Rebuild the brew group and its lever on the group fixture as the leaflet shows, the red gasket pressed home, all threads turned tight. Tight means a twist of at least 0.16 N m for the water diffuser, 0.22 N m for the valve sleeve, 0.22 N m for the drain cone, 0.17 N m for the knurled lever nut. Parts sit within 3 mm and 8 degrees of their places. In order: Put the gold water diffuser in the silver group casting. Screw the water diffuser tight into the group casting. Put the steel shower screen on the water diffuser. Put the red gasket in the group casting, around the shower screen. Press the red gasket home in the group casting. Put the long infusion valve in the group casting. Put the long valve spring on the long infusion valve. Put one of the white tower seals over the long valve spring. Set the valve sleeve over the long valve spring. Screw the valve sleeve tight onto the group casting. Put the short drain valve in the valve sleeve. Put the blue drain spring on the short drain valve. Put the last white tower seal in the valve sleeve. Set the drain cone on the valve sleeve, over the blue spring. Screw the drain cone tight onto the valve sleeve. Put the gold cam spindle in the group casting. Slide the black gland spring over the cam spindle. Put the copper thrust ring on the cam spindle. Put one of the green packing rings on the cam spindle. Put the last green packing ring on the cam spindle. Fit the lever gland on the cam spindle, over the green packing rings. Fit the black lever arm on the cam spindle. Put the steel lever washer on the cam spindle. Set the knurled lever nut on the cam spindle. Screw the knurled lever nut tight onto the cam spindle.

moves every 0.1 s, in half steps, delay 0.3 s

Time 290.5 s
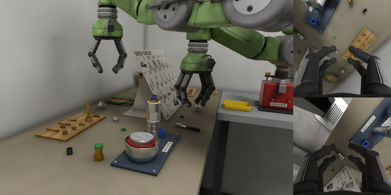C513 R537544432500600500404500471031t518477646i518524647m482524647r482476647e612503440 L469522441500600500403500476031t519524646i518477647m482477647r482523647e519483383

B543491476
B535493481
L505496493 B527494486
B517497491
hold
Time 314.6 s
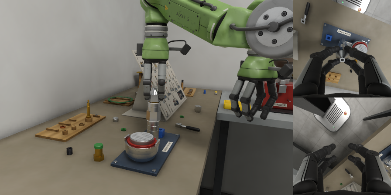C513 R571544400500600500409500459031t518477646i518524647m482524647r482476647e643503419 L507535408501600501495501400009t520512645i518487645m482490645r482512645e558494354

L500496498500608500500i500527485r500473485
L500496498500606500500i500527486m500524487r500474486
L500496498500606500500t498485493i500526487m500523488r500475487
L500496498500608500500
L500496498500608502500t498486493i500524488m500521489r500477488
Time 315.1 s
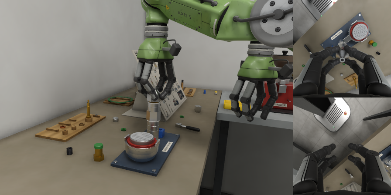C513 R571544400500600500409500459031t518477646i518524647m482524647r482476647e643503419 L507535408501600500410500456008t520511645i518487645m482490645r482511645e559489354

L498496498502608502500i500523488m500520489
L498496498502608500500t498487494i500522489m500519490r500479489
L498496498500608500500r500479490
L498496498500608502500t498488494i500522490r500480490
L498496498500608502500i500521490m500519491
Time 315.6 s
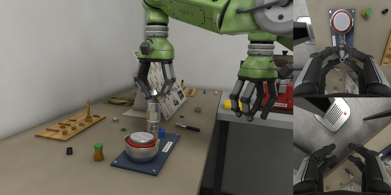C513 R571544400500600500409500459031t518477646i518524647m482524647r482476647e643503419 L507535408500600500412500547008t520511645i518487646m482489645r482511645e560485353

L498496500502608500500m500518491
L498496500500608500500
L498496500500608500500e500496500
L498496500502608500500
L498496500502608500500e500504498
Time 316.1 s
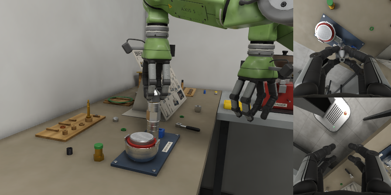C513 R571544400500600500409500459031t518477646i518524647m482524647r482476647e643503419 L507535408500600499488501599008t520511645i518487646m482489645r482511645e560481353

L498496500500608500500
L500496500500608500500e500496500
L500496502502602500500
L500496500502564500500i500522490m500519491
L500496502500526500500
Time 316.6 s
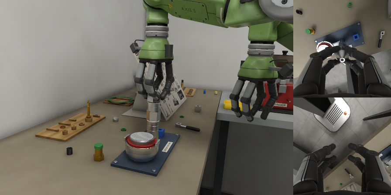C513 R571544400500600500409500459031t518477646i518524647m482524647r482476647e643504419 L507535407500600500574500567008t520511645i518487646m482489645r482511645e560480353

hold
hold
Li500521490
Lt499493496i500514493m500511494r500487493
Lt499504500i500500499m500498499r500501499
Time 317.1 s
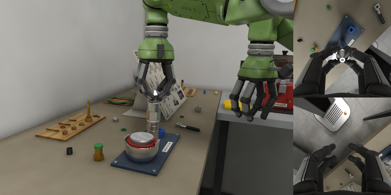C513 R571544400500600500409500459031t518477646i518524647m482524647r482476647e643504419 L507535407500600500597500524008t520512645i518487645m482490645r482512645e560478352

L502496502500496502500t499511501i500490501m500488501r500510501
Lt499511502i500489502m500486502r500511502
L502498500500494500500t499510501i500489501m500487502r500511501
L502500498500476500500t499503500i500495500m500494501
L502500498500454500500i500499500m500499500r500502500
L502500498500426500500t500498500m500501500r500499500
L502500498500404500500r500498500
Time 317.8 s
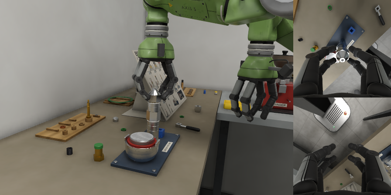C513 R571544400500600500409500459031t518477646i518524647m482524647r482476647e643504419 L507535408500600500596500528032t519525647i518476647m482476647r482524647e561478353

L502498498502394500500m500501500
L502498498500392500500
L502500498500390500500
L502500498500390500500
L502500498500392500500
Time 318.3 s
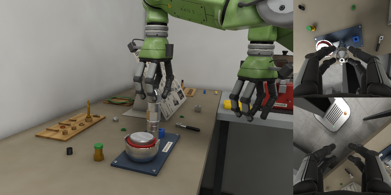C513 R571544400500600500409500459031t518477646i518524647m482524647r482476647e643504419 L507535408500600500552500586031t518523646i518476647m482476647r482524647e560482353

L500498498500392500500
L502498500500390500500
L502498498500390500500
L502498498500392500500
L500498498500392500500
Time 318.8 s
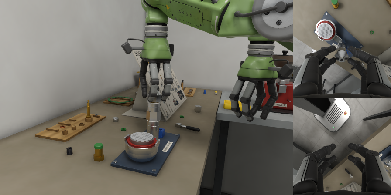C513 R571544400500600500409500459031t518477646i518524647m482524647r482476647e643504419 L507535408500600500458500591031t518523646i518476647m482476647r482524647e559487353

L500498498500392500500
L502498498500392500500
L502500498498392500500
L502500500498392500500e498506504
L500498500500392500500
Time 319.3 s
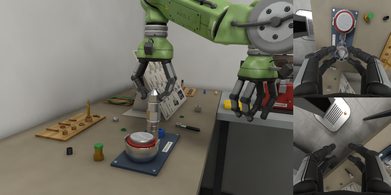C513 R571544400500600500409500459031t518477646i518524647m482524647r482476647e643504419 L507535408500600500404500526031t518523646i518476647m482476647r482524647e559493354

L502498498500390500500e500500500
L502500498500392500500e500500498
L502500498500392500500e500498498
L502500498500390500500
L502498498500390500500e500504502
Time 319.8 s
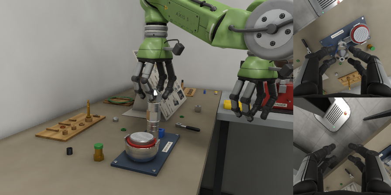C513 R571544400500600500409500459031t518477646i518524647m482524647r482476647e643504419 L507535408500600500430500428031t518523646i518476647m482476647r482524647e558495355

L502498498500392500500e500500500
L502498498500392500500e502498500
L500498498500390502500e500502502
L500498498500398502500e500502500
L502498498500434500500
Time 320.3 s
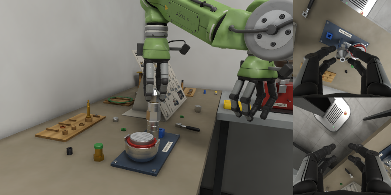C513 R571544400500600500409500459031t518477646i518524647m482524647r482476647e643503419 L507535408501600500519500402031t518523646i518476647m482476647r482524647e558495355

hold
hold
hold
Lt500495500i500506500m500506500r500494500
Lt500490500i500511500m500511500r500489500
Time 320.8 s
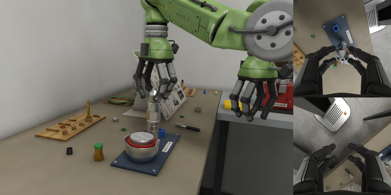C513 R571544400500600500409500459031t518477646i518524647m482524647r482476647e643504419 L507535408500600500570500429031t518523646i518476647m482476647r482524647e558496355

Lt500495499i500508498m500508498r500492498
Lt500499500i500501500m500501500r500499500
Lt500497500i500500501m500503500r500501500
Lt500491497i500512496m500512496r500488496
Lt500483493i500525489m500524489r500475489
Li500523489
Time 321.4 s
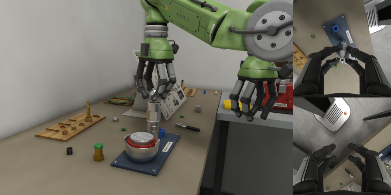C513 R571544400500600500409500459031t518477646i518524647m482524647r482476647e643504419 L507535408500600500570500429017t518517646i518483646m482484646r482517646e558496355

L500498498502510500500i500520491m500519491r500480491
L502498498502532500500
L502498498500560502500
L502498498500586502500
L502498498500602500500
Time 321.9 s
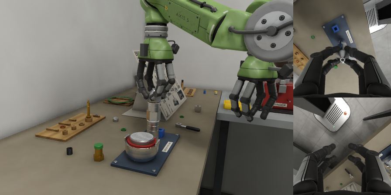C513 R571544400500600500409500459031t518477646i518524647m482524647r482476647e643504419 L507535408500600501566500425008t520512645i518488645m482489645r482513645e558496355

L500498498500608500500i500520490m500519491r500479490
L500498498500610500500t499486493i500523488m500521489r500477488
L500498498500610500500t499484491i500526486m500524487r500474486
L500498498500610500500t499483491i500527485m500525486r500473485
L500498498500610500500
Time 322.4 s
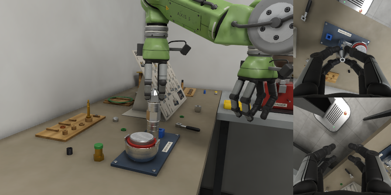C513 R571544400500600500409500459031t518477646i518524647m482524647r482476647e643504419 L507535408500600500491500400008t520512645i518488645m482489645r482512645e559493354

L500498498500610500500m500526485r500473485
L500498498500610500500t498483491i500528484
L500498498500608502500
L500498498500608502500
L498498498500610500500
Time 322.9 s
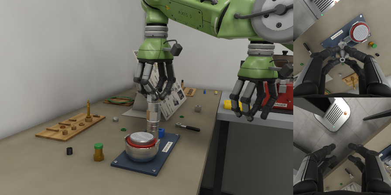C513 R571544400500600500409500459031t518477646i518524647m482524647r482476647e643504419 L507535408501600500412501452007t520511645i518488645m482490645r482512645e559488354

L498498498500610500500
L498498498500610500500
L498498500500610502500
L498498500502608502500
L498498500502610502500
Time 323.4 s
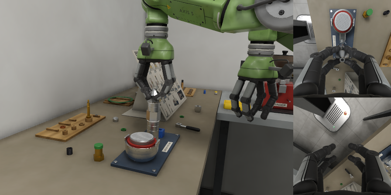C513 R571544400500600500409500459031t518477646i518524647m482524647r482476647e643504419 L507535408501600500411501545007t520511644i518488645m482489645r482512645e560484353

L498498500500610500500e500492500
L498498500500610500500e500500500
L498498500502610500500
L498498500502610502500e502500498
L500498502502610502500
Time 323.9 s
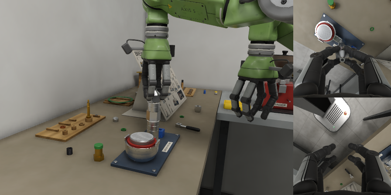C513 R571544400500600500409500459031t518477646i518524647m482524647r482476647e643504419 L507536407501600499487501599007t520511644i518488645m482489645r482512645e560480353

Re500498500 L500498502500608500500e500504500
L500498502500608500500
R502500500 L500498502502610500500
L500496502502588500500
L500496502500544500500
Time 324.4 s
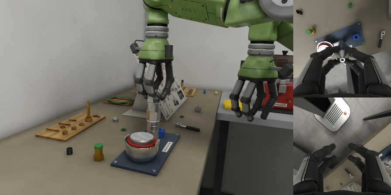C513 R571544400500600500409500459031t518477646i518524647m482524647r482476647e643504419 L507536407500600499574501567007t520511644i518488645m482490645r482512645e560480353

L502496502500512500500
hold
hold
Lt499486493i500524487m500522488r500476487
Lt499496497i500511494m500509495r500489494
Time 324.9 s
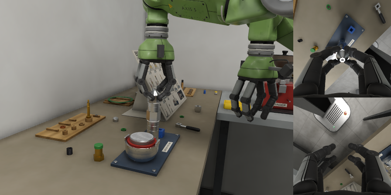C513 R571544400500600500409500459031t518477646i518524647m482524647r482476647e643503419 L507536407500600499597500524007t520511644i518488645m482490645r482512645e561478352

Lt499508501i500495500m500493501r500505500
L502496502502496500500t499512502i500489502m500487502r500511502
Lt499512502i500487502m500486502r500512502
L502498500500494500500t499508501m500488501r500510501
L502500498500476500500t499502500i500497500m500496500r500504500
L502500498500454500500t500499500m500501500r500500501
L502500498500426500500m500502500r500498500
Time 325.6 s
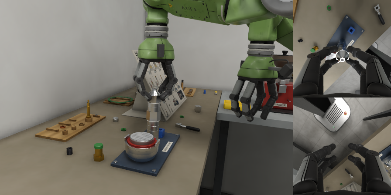C513 R571544400500600500409500459031t518477646i518524647m482524647r482476647e643503419 L507535408500600500597500525027t519522646i518479647m482479646r482521646e561478352

L502498498500404500500i500501500
L502500498500392500500
L500500498500392500500
L500498498500392500500
L502498498500392500500
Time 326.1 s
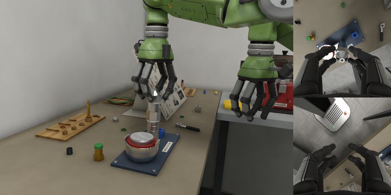C513 R571544400500600500409500459031t518477646i518524647m482524647r482476647e643503419 L507535408500600500574500567032t519524646i518476647m482476646r482524647e560481353

L502498498500390500500
L502500498500390500500
L502500498500392500500
L502498500500392500500
L502498500500392500500
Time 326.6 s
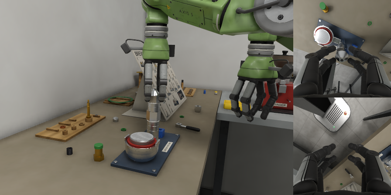C513 R571544400500600500409500459031t518477646i518524647m482524647r482476647e643503419 L507535408500600500496500600031t519524646i518476647m482476646r482524647e560486353

L502498498500392500500
L502500498500390500500
L500498498500390500500
L500500498500392500500
L502500498500392500500
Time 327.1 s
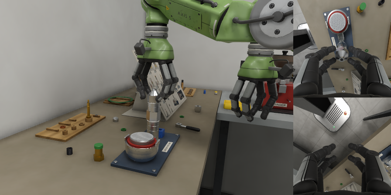C513 R571544400500600500409500459031t518477646i518524647m482524647r482476647e643503419 L507535408500600500411500545031t519524646i518476647m482476646r482524647e559491354

L502498498500390500500e498506502
L502498498500392500500
L502498498500392500500e498500504
L502500498500392500500e498498502
L500498498500392500500
